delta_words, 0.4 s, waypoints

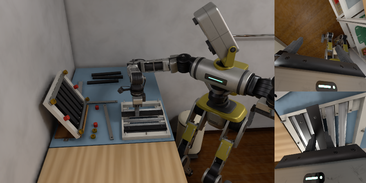R -3 742 967, 0 100 1, -9 -1 100, 29. L 501 596 664, 0 100 0, -71 0 71, 110. Base. Camera 818, 0 53 85, 100 0 0

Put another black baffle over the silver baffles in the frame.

R right 12 down 28 near 16 tipaway 0 close 29 L right 0
